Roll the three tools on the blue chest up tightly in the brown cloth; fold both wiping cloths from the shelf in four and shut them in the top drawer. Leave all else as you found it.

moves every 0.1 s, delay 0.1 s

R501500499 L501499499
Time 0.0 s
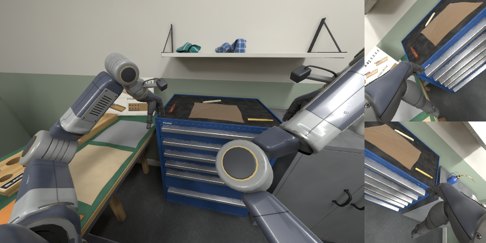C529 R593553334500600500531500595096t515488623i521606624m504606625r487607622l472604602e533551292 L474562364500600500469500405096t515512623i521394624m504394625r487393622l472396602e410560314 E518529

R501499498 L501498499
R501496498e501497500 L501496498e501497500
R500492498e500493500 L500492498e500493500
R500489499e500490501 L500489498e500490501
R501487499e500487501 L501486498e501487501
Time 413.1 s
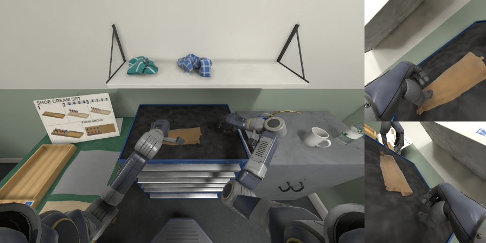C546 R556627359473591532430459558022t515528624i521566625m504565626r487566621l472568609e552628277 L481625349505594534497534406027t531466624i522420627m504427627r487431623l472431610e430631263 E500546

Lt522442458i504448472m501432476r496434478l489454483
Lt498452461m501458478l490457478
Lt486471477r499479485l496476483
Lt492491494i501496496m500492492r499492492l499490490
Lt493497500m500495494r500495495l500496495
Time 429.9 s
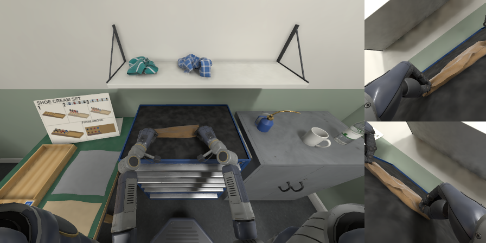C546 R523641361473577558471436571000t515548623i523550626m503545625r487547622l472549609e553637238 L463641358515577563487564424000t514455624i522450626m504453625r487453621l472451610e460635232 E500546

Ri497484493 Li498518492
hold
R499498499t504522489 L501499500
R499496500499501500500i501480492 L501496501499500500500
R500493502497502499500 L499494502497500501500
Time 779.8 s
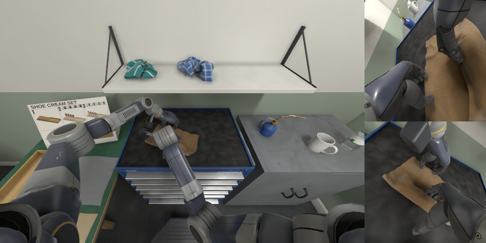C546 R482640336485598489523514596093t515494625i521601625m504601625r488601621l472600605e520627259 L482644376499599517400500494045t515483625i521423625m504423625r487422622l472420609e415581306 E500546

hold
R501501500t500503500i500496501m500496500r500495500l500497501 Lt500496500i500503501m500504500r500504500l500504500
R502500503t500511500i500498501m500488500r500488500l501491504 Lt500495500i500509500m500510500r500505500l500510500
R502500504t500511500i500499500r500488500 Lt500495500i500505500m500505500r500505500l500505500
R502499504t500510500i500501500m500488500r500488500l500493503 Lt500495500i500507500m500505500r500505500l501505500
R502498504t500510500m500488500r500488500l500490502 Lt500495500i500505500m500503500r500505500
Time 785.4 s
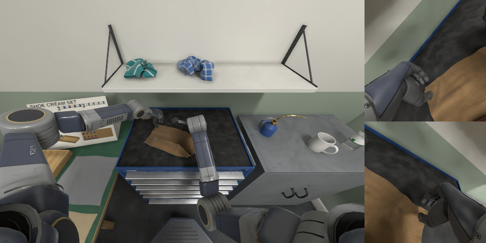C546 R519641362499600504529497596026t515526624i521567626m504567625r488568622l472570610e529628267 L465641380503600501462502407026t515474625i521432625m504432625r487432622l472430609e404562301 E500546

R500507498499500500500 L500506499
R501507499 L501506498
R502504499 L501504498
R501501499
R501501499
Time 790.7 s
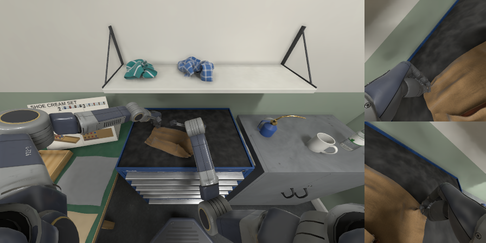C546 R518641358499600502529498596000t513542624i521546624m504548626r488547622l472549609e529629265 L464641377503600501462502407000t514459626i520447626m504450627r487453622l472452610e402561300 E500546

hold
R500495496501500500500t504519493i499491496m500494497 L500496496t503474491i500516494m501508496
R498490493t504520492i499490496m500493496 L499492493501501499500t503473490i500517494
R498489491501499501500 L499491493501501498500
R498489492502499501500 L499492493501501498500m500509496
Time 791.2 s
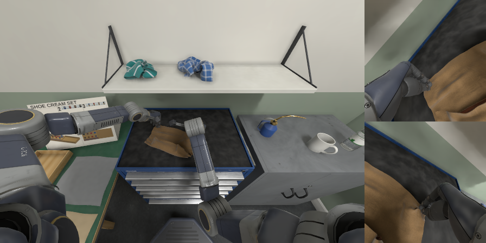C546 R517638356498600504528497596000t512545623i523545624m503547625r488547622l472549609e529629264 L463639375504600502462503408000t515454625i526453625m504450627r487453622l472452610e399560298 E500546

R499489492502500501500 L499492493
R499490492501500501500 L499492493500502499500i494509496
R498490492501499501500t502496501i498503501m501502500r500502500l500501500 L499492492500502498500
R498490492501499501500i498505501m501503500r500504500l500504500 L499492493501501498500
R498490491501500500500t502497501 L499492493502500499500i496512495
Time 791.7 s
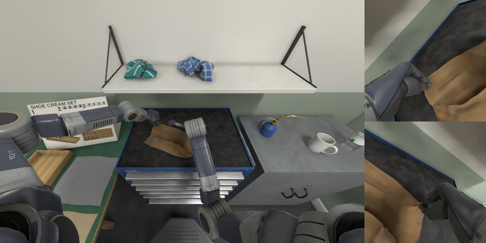C546 R515633352497600506527495596000t513543624i522549625m503549626r488549622l472550609e529629263 L462635372507600503459506409000t514450624i523451625m502451626r487453622l472452610e395559294 E500546

R498490491502500500500t503509497i499496498m501498498 L499492493502500499500
R498490491502500500500t503507498i499496498m501498498 L499492492502500499500e496493495
R498491491502500499500t502502499i500498499m500499499 L499492492502500500500
R498491490502500499500i500499500 L498493492502500500500i494509496
R498491490502500500500t502501500 L499493492502500499500
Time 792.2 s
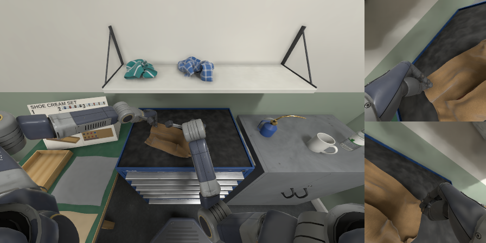C546 R514627348498599510527491596000t513544623i522551625m503551625r488551622l472553609e529630261 L461631368508599507460510409000t514450624i525453624m502451627r487453622l472452610e392555290 E500546

R498492490502500500500t502501500m500499500 L499493492502500499500t503482492
R497493489503500499500 L498493492502500499500i498512495m503508496
R497494488 L498494491502500499500
R498494488502500500500t501500499 L498495490502500499500
R497494488502500499500i500499499 L498495490i494509496
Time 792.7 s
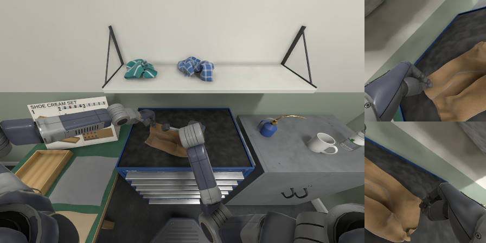C546 R512624342498599515527486595000t513544623i522551626m503551626r488551622l472553609e530631259 L460627364511599511460514410000t516450623i526454624m504450627r487453622l472452610e388555285 E500546

R497495488502500499500 L499496490501500499500
R497496488502500500500 L498496491502500499500
R497497488502500500500 L498496491502500500500i496511495
R499498492 L500497494501500500500
L501499497
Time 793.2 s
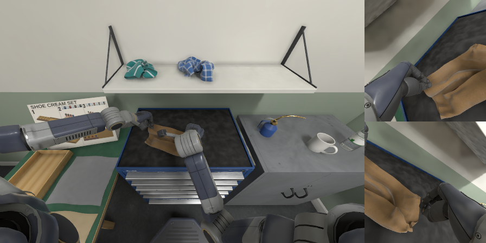C546 R510622337500598518527482595000t513543622i522550625m503550626r488551622l472553609e532632256 L458626360512598514460517410000t515449623i523452625m504450627r487453622l472452610e386555281 E500546

hold
hold
Rm501499499
R501500500
R502503504t501496500i500504501m500503499r500503500l500504501
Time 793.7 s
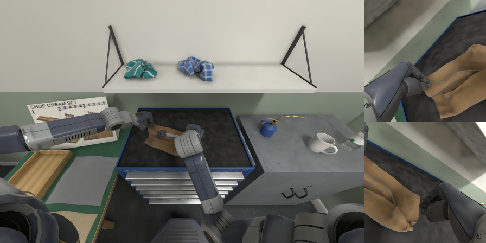C546 R510622337500598518527483595000t513543623i522550625m504550625r488551622l472553609e532632256 L458626360512598513460517410000t515449623i523452625m504450627r487453622l472452610e385555281 E500546

R504506509t501489501i501511502m500508500r500508500l499509501
R506508510t500484501i502516502m500513500r500513500l500511500
R506508511t500487501i500512500m500512500l500507500e499500500
R505508511i499506499m500508500r500507500l501507500 Le502496502
R504507510t501498500
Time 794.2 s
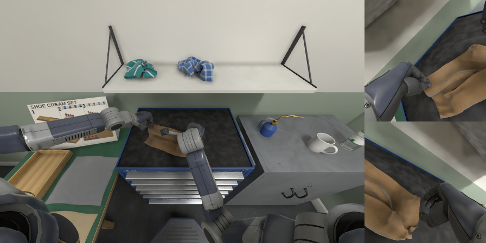C546 R512626343499598518527483595022t514528624i523566626m504564625r488564622l472564609e532632256 L458625360512598513460517410000t515449623i523452625m504450627r487453622l472452610e386554281 E500546

R505507510t501500501i499500500
R505508510
R505509510
R505508510499500500500t501501500i499499499
R505508511495500501500
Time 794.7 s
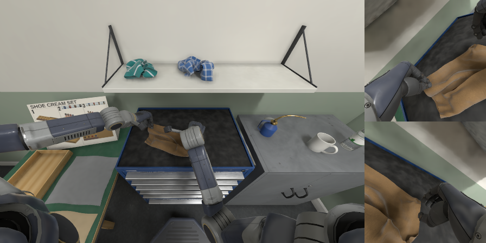C546 R514631350500599517527484595023t515528624i521565626m504565625r488565622l473567610e532632258 L458625360512598513460517410000t515449623i523452625m504450627r487453622l472452610e386554281 E500546

R506508512490500503500
R506508513487501504500t500501500
R505508513485501504500
R505508512485500504500
R506508512485500504500
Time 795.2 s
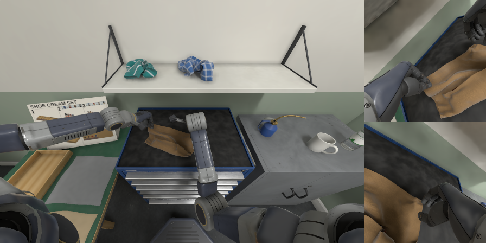C546 R516636356493599492528510595021t515529624i521565625m504565625r488565622l473567610e525625271 L458625360512598513460517410000t515449623i523452625m504450627r487453622l472452610e386554281 E500546

R506508512485501504500
R505507511486501504500
R503504506492500502500
R502501501
hold
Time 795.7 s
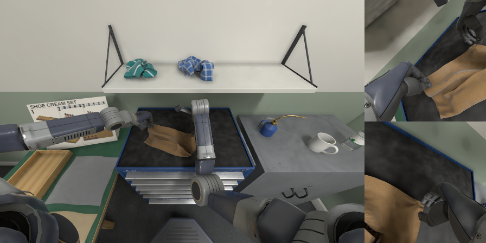C546 R518639360488595473528530591021t515529624i521565625m504565625r488565622l473567610e523617281 L458625360512598513460517410000t515449623i523452625m504450627r487453622l472452610e386554280 E500546

hold
hold
hold
R501500501501506500500
R502500502501512499500
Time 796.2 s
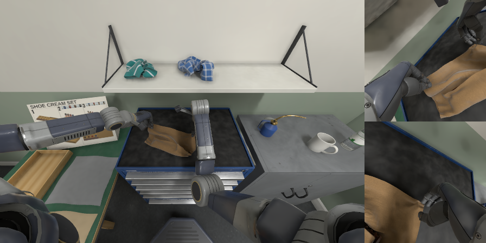C546 R518639361487596474531529591021t515529624i521565625m504565625r488565622l473567610e523618281 L458625360512598513460517410000t515449623i523452625m504450627r487453622l472452610e386554280 E500546

R502500501501514499500
R501501501501514499500
R501502500501514498500
R502502500501513498500
R501504499501508499500
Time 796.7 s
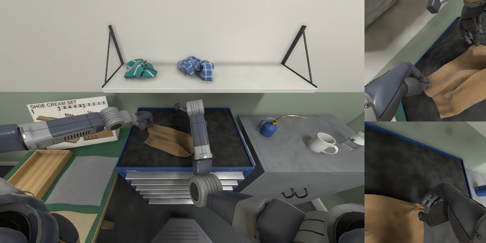C546 R518640362484597479555526579021t515529624i521565625m504565625r488565622l473567610e521617281 L458625360512598513460517410000t515449623i523452625m504450627r487453622l472452610e386554280 E500546

R501505499
R501506499
R501506499
hold
hold
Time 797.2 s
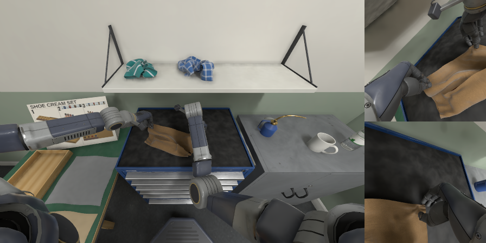C546 R518643362484597480557525578021t515529624i521565625m504565625r488565622l473567610e522618279 L458625360512598513460517410000t515449623i523452625m504450627r487453622l472452610e386554280 E500546

hold
R501499497t500505500i500497500m500495500r500494500l500495500
R500499496
R499499496t500505500i500496500m500495500r500494500l500494500
R499499497t500504500i500496500m500495500r500494499l500494500
R499499497t500504500i500496500m500495500r500494500l500494500
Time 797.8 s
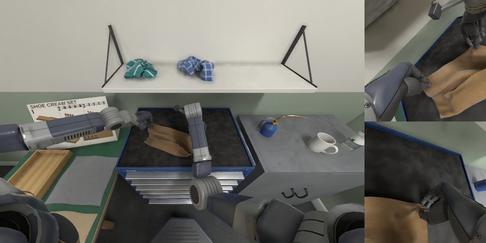C546 R517643361484597480557525578012t515534624i521561625m504560625r488559622l473562610e522618279 L458625360512598513460517410000t515449623i523452625m504450627r487453622l472452610e386554280 E500546

R500499497t500504500i500496500m500495500r500494500l500494500
R500499497t500504500i500496500m500495500r500495500l500494500
R499499496t500504500i500496500m500495500r500494500l500494500
Rt500505500i500496500m500495500r500494500l500494499
Rt500505500i500496500m500495500
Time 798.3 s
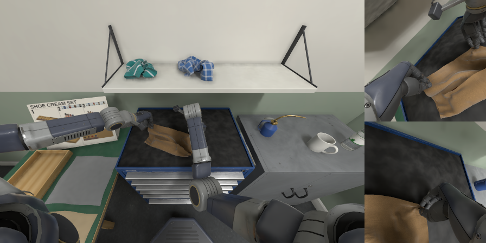C546 R517643360484597480557525578000t515539625i521555625m504553625r487550622l472552610e521619278 L458625360512598513460517410000t515449623i523452625m504450627r487453622l472452610e386554280 E500546

Rt499506500i500495500m500494500
Rt499506499i500495500
Rt499507499i500494499
R501499499t500508498i500497499m501495498
Rt501517494i499493497m501493496
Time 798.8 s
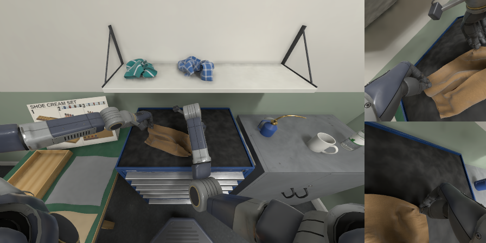C546 R517643360484597480557525578000t515540626i521551626m503550627r488547622l472549609e521619278 L458625360512598513460517410000t515449623i523452625m504450627r487453622l472452610e386554280 E500546

Rt502525490i499489495m501491495
Rt502527490i499488496
hold
hold
hold
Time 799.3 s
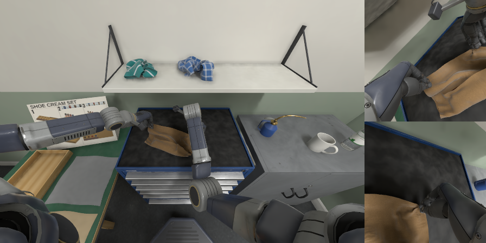C546 R517643360484597480557525578000t515546625i524550626m502549626r488547622l472549609e521618278 L458625360512598513460517410000t515449623i523452625m504450627r487453622l472452610e386554280 E500546

hold
hold
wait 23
R500497497501499500500
R500495496503497499500t503527487i495483493m502493496e498501494
R499494495504496498500t503528486i495482492
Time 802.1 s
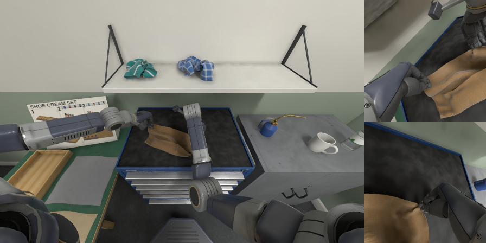C546 R516642359484597481556524579000t515547624i524552626m503546625r488547622l472549609e521619277 L458625360512598513460517410000t515449623i523452625m504450627r487453622l472452610e386554280 E500546

R500494495504497498500t503528486
R500494495504497499500
R499494495504496499500m501492495
R499495495503496498500
R500495495503497498500
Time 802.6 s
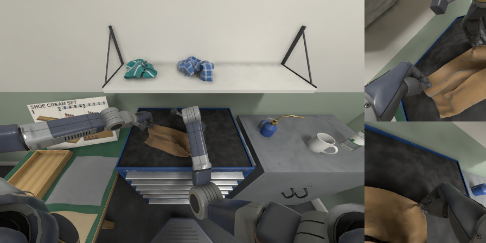C546 R516639357489599488550516585000t516549624i523553626m504547626r488547622l472549609e522622273 L458626360512598513460517410000t515449623i523452625m504450627r487453622l472452610e386554281 E500546

R500494495504497498500i496480491
R500495495504497499500
R500496497502498499500
hold
hold
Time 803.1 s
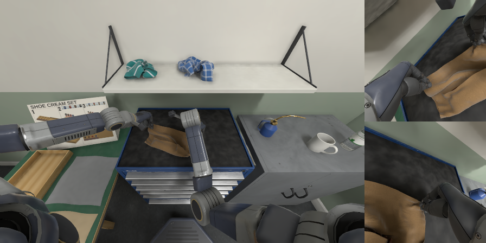C546 R515637356492599492547510588000t516549624i522554627m505547625r488547622l472549609e523623271 L458626360512598513460517410000t515449623i523452625m504450627r487453622l472452610e386554281 E500546

R501500499
hold
R501497496
R500493494
R500492494
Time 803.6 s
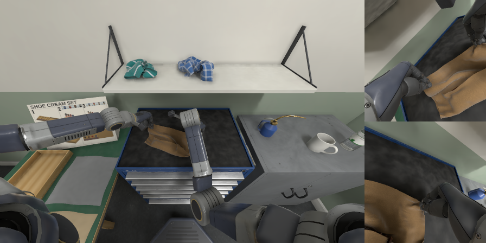C546 R515636355492599492547510588000t516549624i522554627m505547625r488547622l472549609e523623270 L458626360512598513460517410000t515449623i523452625m504450627r487453622l472452610e386554281 E500546

R500493494
R500493494
R500493494
R500493494
R500493493
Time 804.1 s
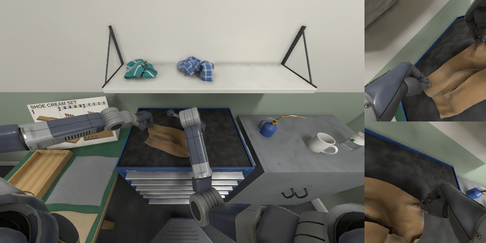C546 R514632352492599492547510588000t516549624i522554627m505547625r488547622l472549609e522623270 L458626360512598513460517410000t515449623i523452625m504450627r487453622l472452610e386554281 E500546

R500493493
R500494493
R500493494
R500493493
R499494493
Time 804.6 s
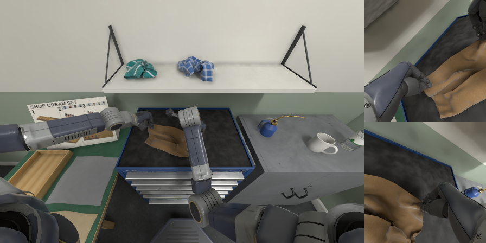C546 R514629349492599492547510588000t516549624i522554627m505547625r488547622l472549609e521623270 L458626360512598513460517410000t515449623i523452625m504450627r487453622l472452610e386554281 E500546

R499494493
R500494493
R500494493
R500494492
R500494492
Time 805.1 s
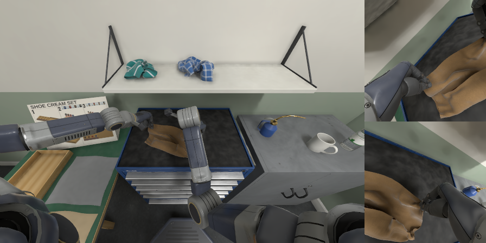C546 R513626345492599492547510588000t516549624i522554627m505547625r488547622l472549609e521623269 L458626360512598513460517410000t515449623i523452625m504450627r487453622l472452610e386554281 E500546

R500495492502498500500
R499495491504496499500
R499496490505496498500
R499496491506496498500
R499495491506495499500
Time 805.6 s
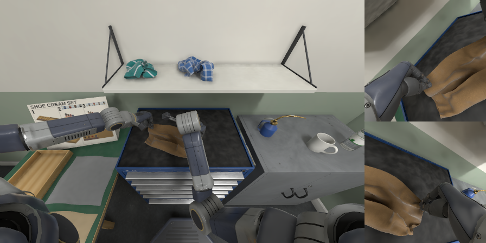C546 R512623342495600500541502591000t516549624i522554627m505547625r488547622l472549609e523626265 L458626360512598513460517410000t515449623i523452625m504450627r487453622l472452610e386554281 E500546

R499496490505495499500
R499497491505496498500
R499497491505496498500
R500498494503497499500
hold
